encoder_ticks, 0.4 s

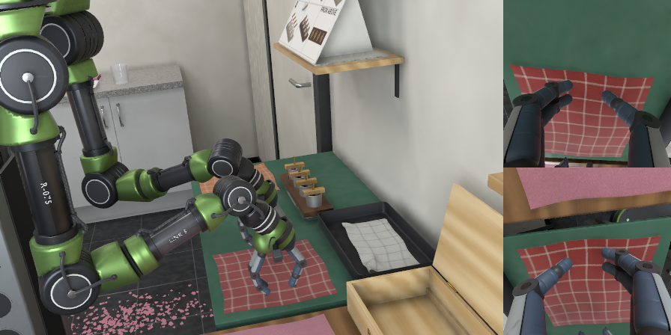R joints -15 -9 117 -11 -69 -164, 461 -139 41, 1 0 -100, -100 2 -1, 42, tips 0 -30 145, 12 29 147, -12 29 146. L joints -26 -4 112 -17 -73 -154, 466 66 44, 0 0 -100, 100 0 0, 42, tips 0 30 146, 12 -29 147, -12 -29 147. Torso joints 627. Base. Camera 308 -1084 695, 12 92 -37, 98 -17 -10
1878,1950,3379,1927,1259,183,42,0,-30,145,12,29,147,-12,29,146,1751,2008,3328,1854,1221,292,42,0,30,146,12,-29,147,-12,-29,147,627,0,0,2048

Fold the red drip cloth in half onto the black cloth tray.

1878,1946,3373,1926,1268,185,42,0,-31,145,12,29,147,-12,29,146,1750,2004,3322,1853,1229,295,42,0,30,146,12,-29,146,-12,-29,147,627,0,0,2048
